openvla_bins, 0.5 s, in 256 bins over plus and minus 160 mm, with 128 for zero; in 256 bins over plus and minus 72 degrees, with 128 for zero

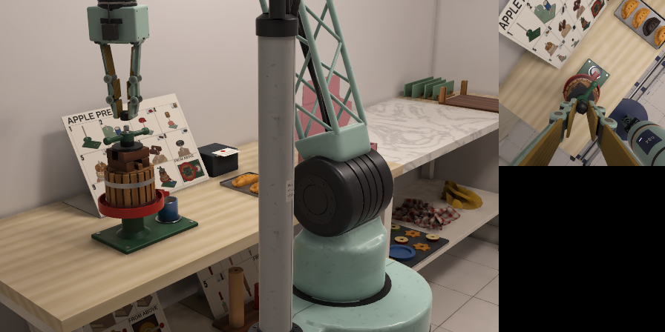R -299 -140 1540, 1 95 32, 97 6 -21, 25. Base. Camera 683, -1 -95 -31

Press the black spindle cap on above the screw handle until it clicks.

128 138 131 128 128 128 0 128 128 128
